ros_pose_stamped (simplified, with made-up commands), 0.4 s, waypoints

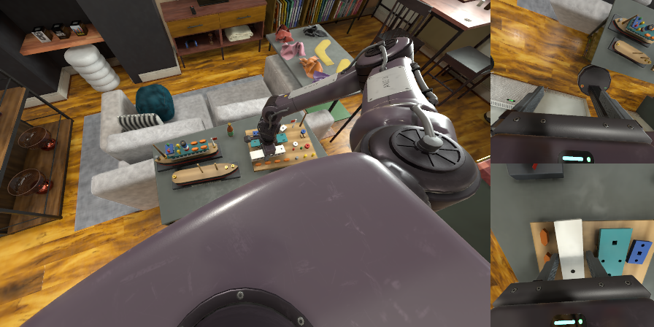R 390 -316 38, 0 0 -100, 96 -29 0, 54. L 348 383 499, 0 0 -100, 0 -100 0, 110. Base. Head -31 65. Camera 107 -32 745, 36 -22 -90, -52 -85 0
right_pose: {position: {x: 0.3903, y: -0.3164, z: 0.0383}, orientation: {x: -0.804, y: -0.594, z: 0.002, w: 0.001}}
right_gripper: {position: 0.0536}
left_pose: {position: {x: 0.3478, y: 0.3832, z: 0.4991}, orientation: {x: 1.000, y: 0.000, z: -0.001, w: 0.000}}
left_gripper: {position: 0.1100}
base: {forward: 0.0000, left: 0.0000, turn_left: 0.000}
head: {pan: -0.548, tilt: 1.127}

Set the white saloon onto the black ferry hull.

right_pose: {position: {x: 0.3899, y: -0.3161, z: 0.0387}, orientation: {x: -0.804, y: -0.594, z: 0.002, w: -0.003}}
right_gripper: {position: 0.0136}
left_pose: {position: {x: 0.3479, y: 0.3832, z: 0.4991}, orientation: {x: 1.000, y: 0.000, z: 0.000, w: 0.000}}
